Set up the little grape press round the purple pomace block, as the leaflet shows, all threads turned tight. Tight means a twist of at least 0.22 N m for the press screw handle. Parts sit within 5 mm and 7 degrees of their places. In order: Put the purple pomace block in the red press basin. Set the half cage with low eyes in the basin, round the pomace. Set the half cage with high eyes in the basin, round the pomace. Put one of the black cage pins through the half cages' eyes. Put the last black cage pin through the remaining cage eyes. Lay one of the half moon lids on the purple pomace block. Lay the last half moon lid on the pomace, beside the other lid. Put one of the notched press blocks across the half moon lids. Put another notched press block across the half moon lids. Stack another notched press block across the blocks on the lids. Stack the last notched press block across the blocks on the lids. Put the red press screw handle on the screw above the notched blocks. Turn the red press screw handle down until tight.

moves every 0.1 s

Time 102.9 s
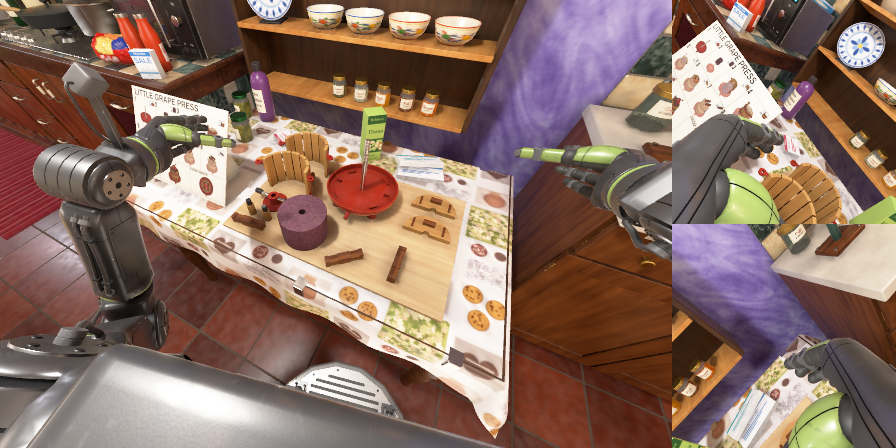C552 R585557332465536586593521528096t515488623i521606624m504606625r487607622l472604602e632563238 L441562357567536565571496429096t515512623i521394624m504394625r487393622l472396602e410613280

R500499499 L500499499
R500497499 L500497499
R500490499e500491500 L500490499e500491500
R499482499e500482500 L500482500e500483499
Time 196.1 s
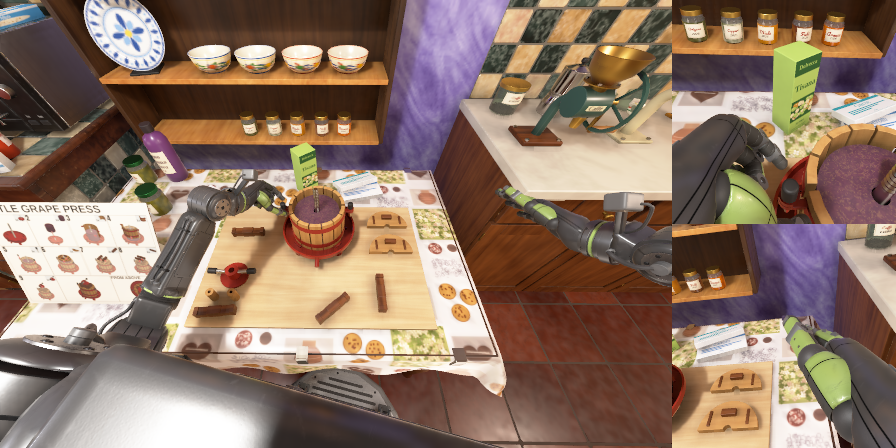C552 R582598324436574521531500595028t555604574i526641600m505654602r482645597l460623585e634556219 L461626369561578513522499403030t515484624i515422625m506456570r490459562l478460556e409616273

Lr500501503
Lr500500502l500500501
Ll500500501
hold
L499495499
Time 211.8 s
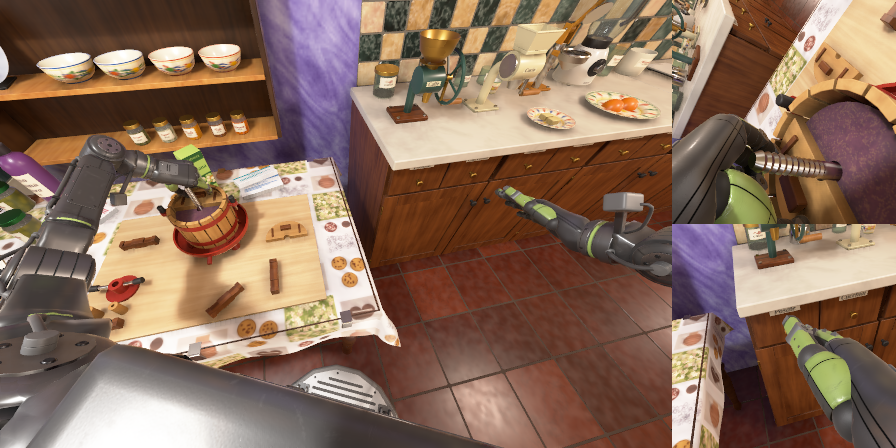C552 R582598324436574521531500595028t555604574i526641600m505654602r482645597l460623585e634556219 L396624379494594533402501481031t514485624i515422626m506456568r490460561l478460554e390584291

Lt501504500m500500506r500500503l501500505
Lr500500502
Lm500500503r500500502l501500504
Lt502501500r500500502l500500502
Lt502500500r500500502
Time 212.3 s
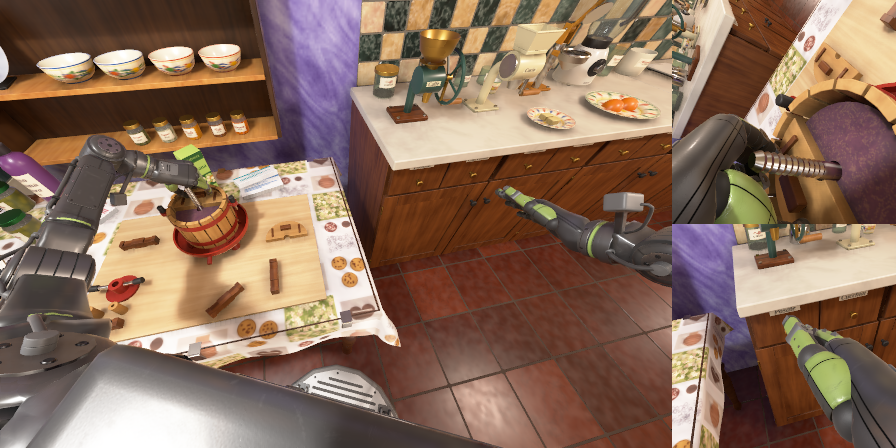C552 R582598324436574521531500595028t555604574i526641600m505654602r482645597l460623585e634556219 L396624379494594533402501481032t514487624i515422626m506456574r490460564l479461559e390584291

Lr500500502
L500494499t502499500
L500486499
L501476499t500498500
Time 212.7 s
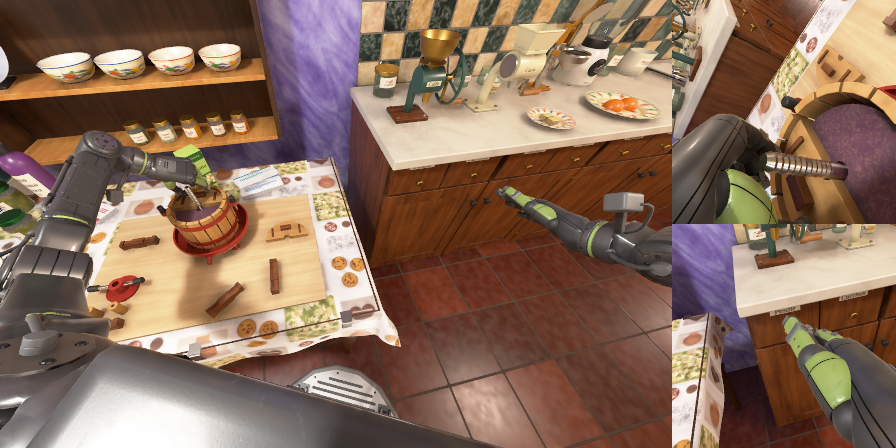C552 R582598324436574521531500595028t555604574i526641600m505654602r482645597l460623585e634556219 L396621379494594533402501481032t516486624i515422626m506456574r490460566l479461560e389583291

L503470500t499498500e495488503
L510469507499501500500
L523472517498502500500
L536483523496502500500
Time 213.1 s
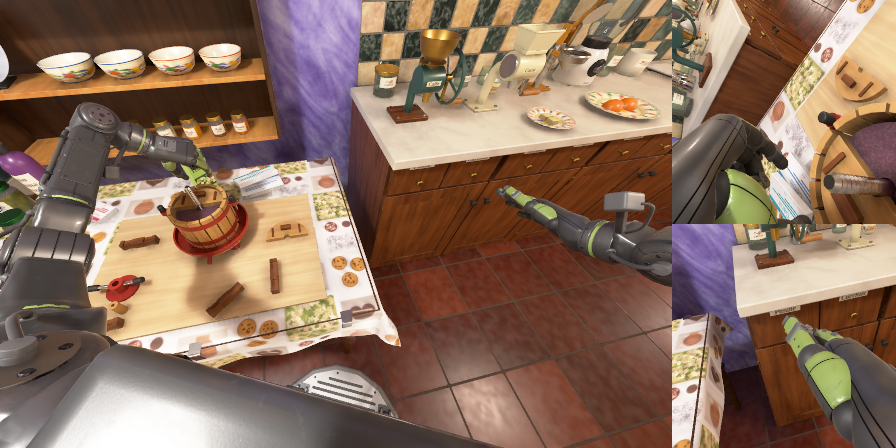C552 R582598324436574521531500595028t555604574i526641600m505654602r482645597l460623585e634556219 L403609385495595531401500483030t515485624i515422626m506456574r490460566l479461560e391578296

L543498524495501500500
L546511518494501500500
L545519509494501500500
L543523499494501499500
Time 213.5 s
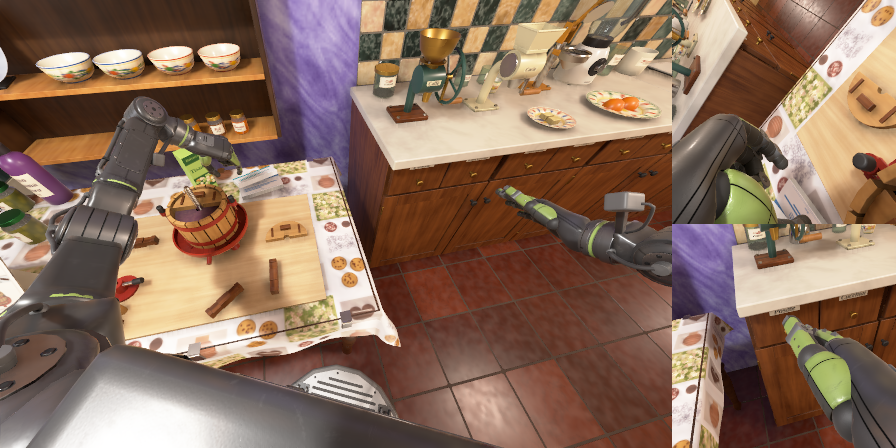C552 R582598324436574521531500595028t555604574i526641600m505654602r482645597l460623585e634556219 L422615390495597522401499484030t515485624i515422626m506456574r490460566l479461560e402579307

L541527490493500499500
L539530484493500499500
L537530481493499498500
L537530480493499498500
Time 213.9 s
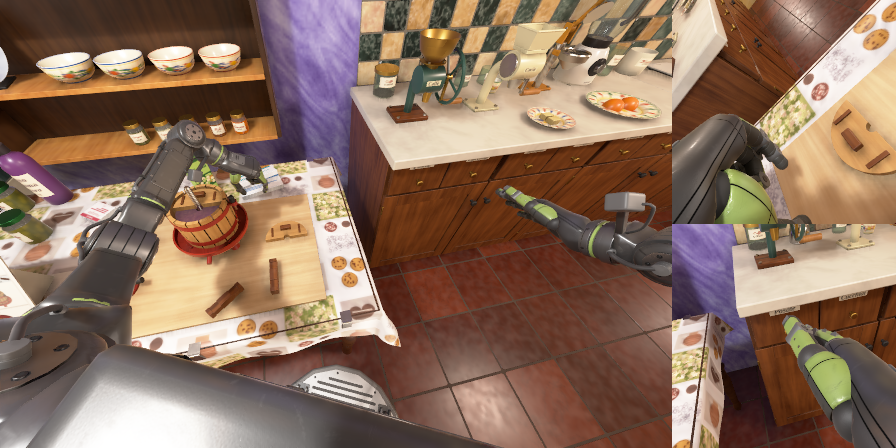C552 R582598324436574521531500595028t555604574i526641600m505654602r482645597l460623585e634556219 L439628384497599511401499484030t515485624i515422626m506456574r490460566l479461560e407588305

L537530480493499498500
L535531481494498498500
L532533483494498498500
L525530487495498498500
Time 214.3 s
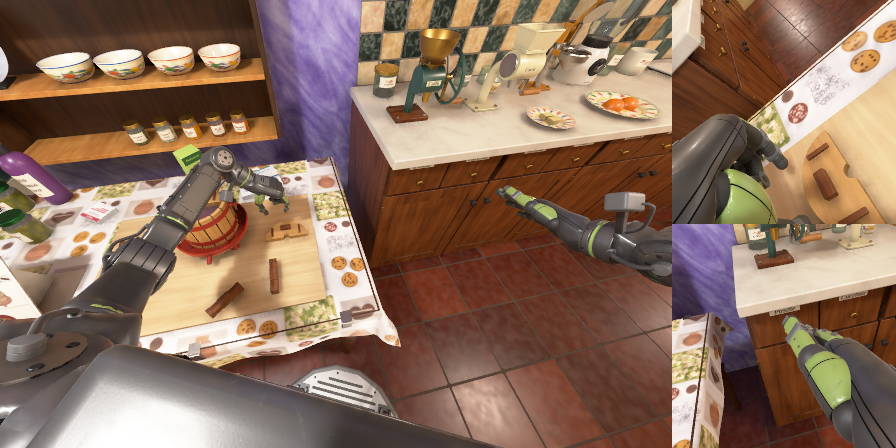C552 R582598324436574521531500595028t555604574i526641600m505654602r482645597l460623585e634556219 L454642376499600501402500481030t515485624i515422626m506456574r490460566l479461560e411596302

L516524492
L507515496499499499500
L501506498
hold
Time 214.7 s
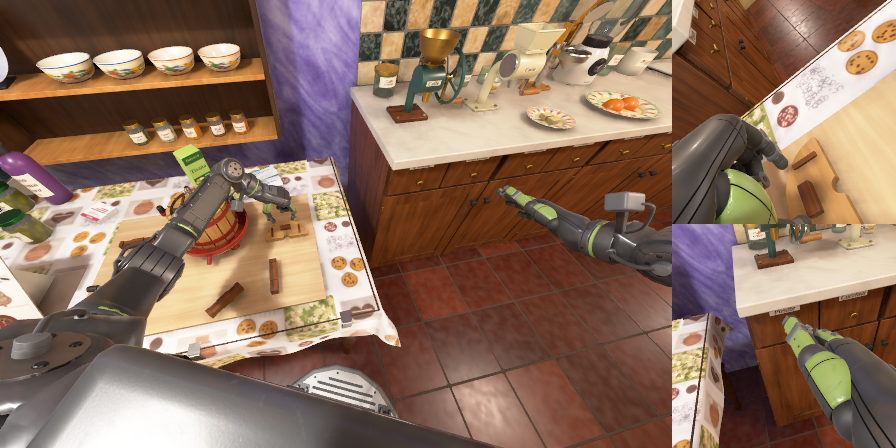C552 R582598324436574521531500595028t555604574i526641600m505654602r482645597l460623585e634556219 L457648374500600500402500480030t515485624i515422626m506456574r490460566l479461560e414600301

L499499499
hold
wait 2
Le505503500
Le512508499
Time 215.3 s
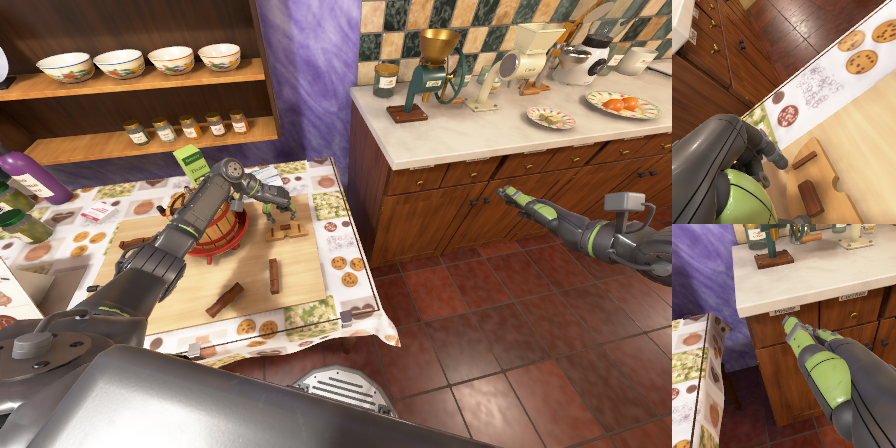C552 R582598324436574521531500595028t555604574i526641600m505654602r482645597l460623585e634556219 L457648374501600500402500480030t515485624i515422626m506456574r490460566l479461560e415600301

L500499499e517512498
Le518512499
Le519511499
Le520510500
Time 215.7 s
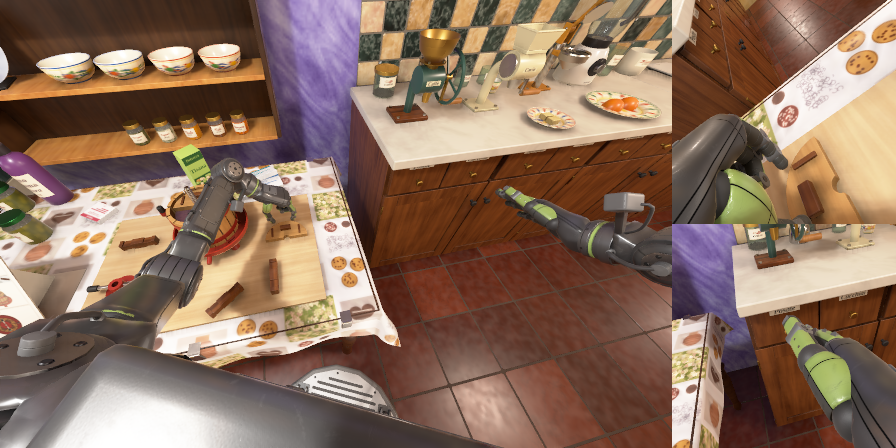C552 R582598324436574521531500595028t555604574i526641600m505654602r482645597l460623585e634556219 L457648374501600500402501480030t515485624i515422626m506456574r490460566l479461560e422605300

Le518508500
hold
hold
hold
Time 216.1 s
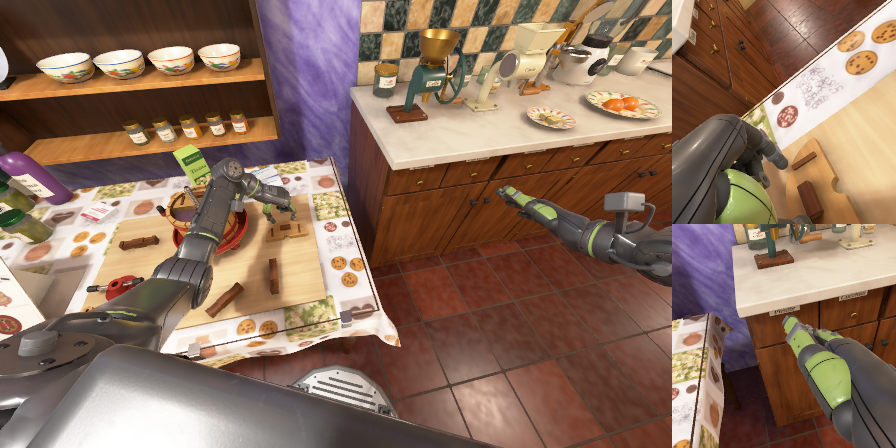C552 R582598324436574521531500595028t555604574i526641600m505654602r482645597l460623585e634556219 L457648374500600500402500480030t515485624i515422626m506456574r490460566l479461560e426607300

L499506500
L499514500501500501500
L499518500
L499517500
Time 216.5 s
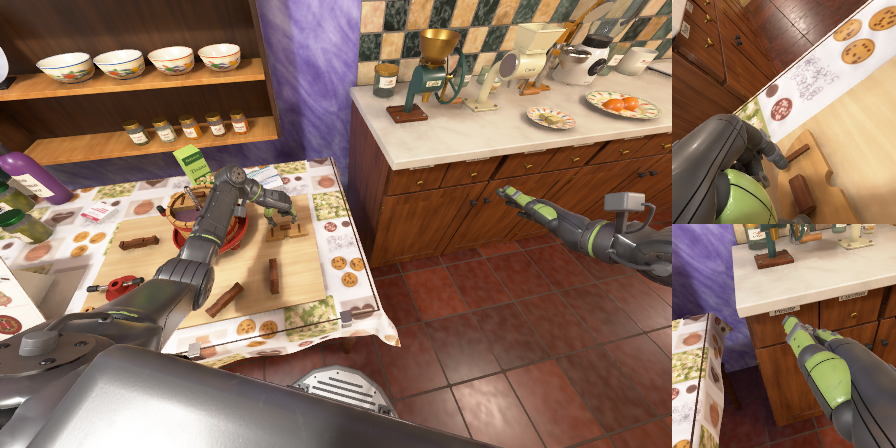C552 R582598324436574521531500595028t555604574i526641600m505654602r482645597l460623585e634556219 L456654375500600500402500480030t515485624i515422626m506456574r490460566l479461560e427608299

L499513499
L500510499
hold
L500501499
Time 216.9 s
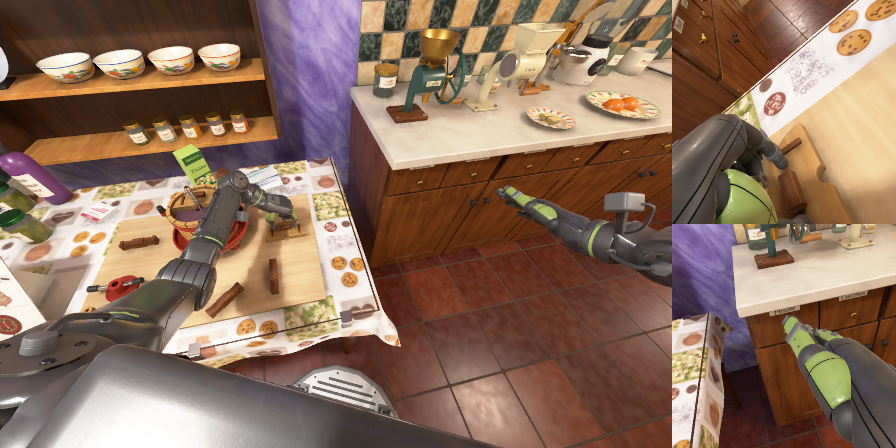C552 R582598324436574521531500595028t555604574i526641600m505654602r482645597l460623585e634556219 L457658375499600501402500480030t515485624i515422626m506456574r490460566l479461560e428608299

hold
L499499499
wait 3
L498499499
hold
hold
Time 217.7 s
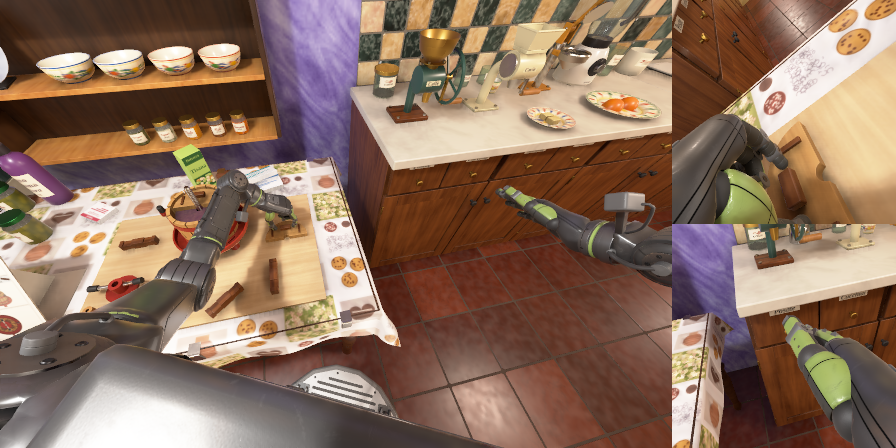C552 R582598324436574521531500595028t555604574i526641600m505654602r482645597l460623585e634556219 L456658375499600501402500480030t515485624i515422626m506456574r490460566l479461560e427608299

hold
Lt500495500i500505500
hold
Li500506500
Lt500496500i500506500
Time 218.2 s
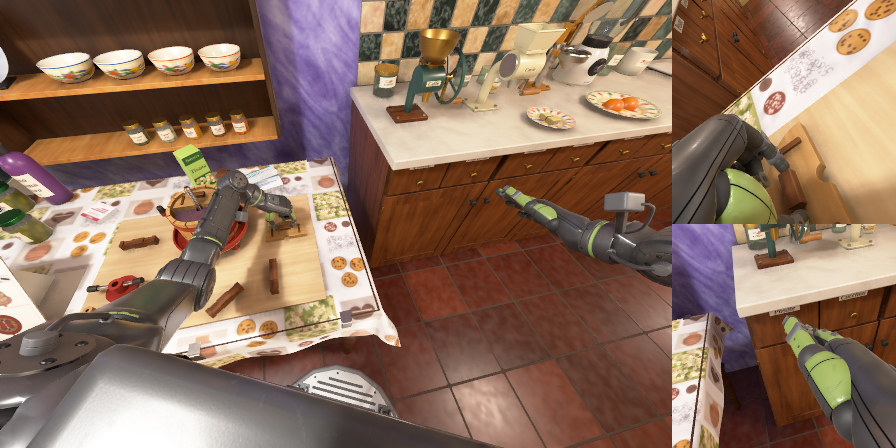C552 R582598324436574521531500595028t555604574i526641600m505654602r482645597l460623585e634556219 L456658375499600501402500480023t515480624i515427626m506456574r490460566l479461560e427608299

Li500503500
Lt500496500i500500499
Lt500498500i500505499
Lt500491498i501513497m500500498r500499498l500500498
Lt501484496i502520495m500500497r500500497
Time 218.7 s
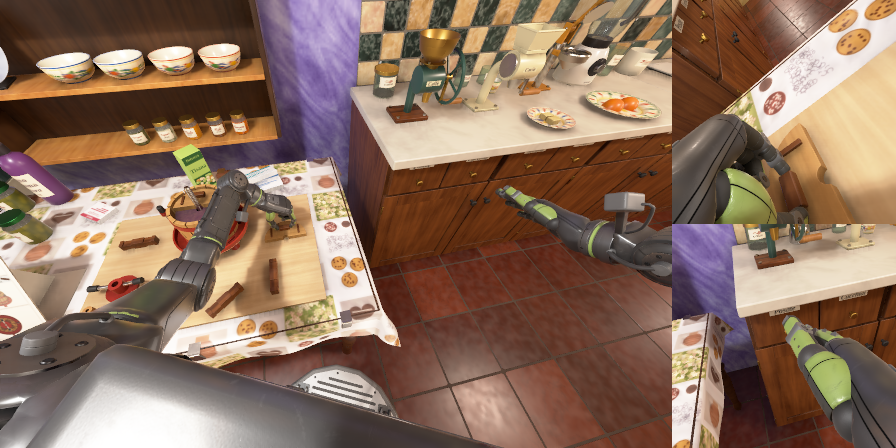C552 R582598324436574521531500595028t555604574i526641600m505654602r482645597l460623585e634556219 L456658375499600501402500480019t515478624i515431625m506456573r490460565l479461558e427608299

Lt501481495i503520494m500500497r500500497l501500497
L500493499t501480495i503520494m500500497r500500497
L499484499500499500500m500500497r500500497l501499498
L498477498500494500500m500500497r500500497l500500498
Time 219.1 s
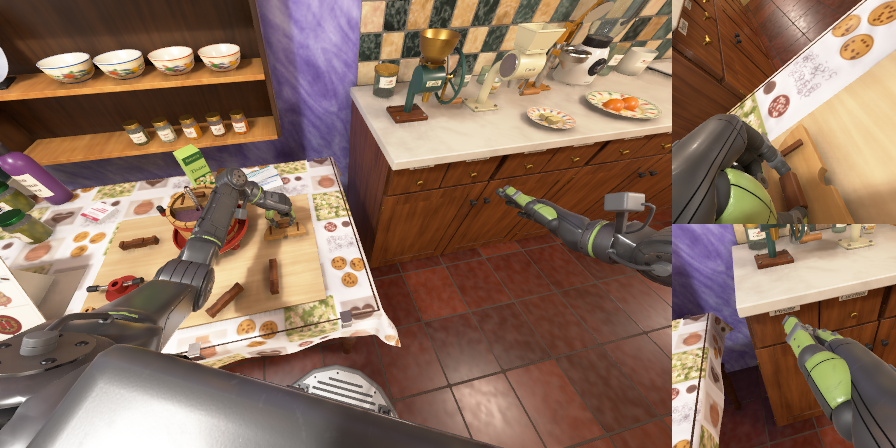C552 R582598324436574521531500595028t555604574i526641600m505654602r482645597l460623585e634556219 L456654374499600501402499479018t515477624i516432625m507456569r490460561l479460556e427608299

L497475496500486500500t502480495m500500497r500500497l500500498
L495478494500479500500
L495484493500476499500m500500497r500499497l500499498
L495488493500475499500
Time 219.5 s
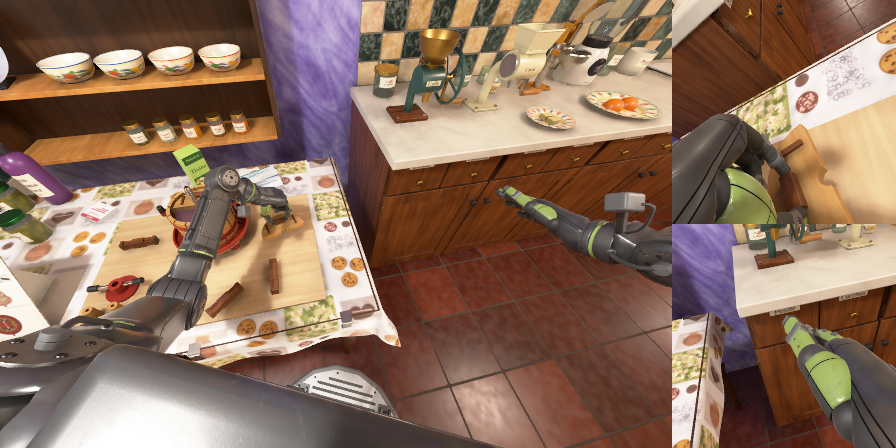C552 R582598324436574521531500595028t555604574i526641600m505654602r482645597l460623585e634556219 L455646372500600501414500450018t515477624i515432625m507456566r490459558l479460553e424613292

L495491493499474500500m500500497l500499498e504514480
L494492493499474500500
L495492493500474500500m500499498r499499499l500499499
L494492492500475500500
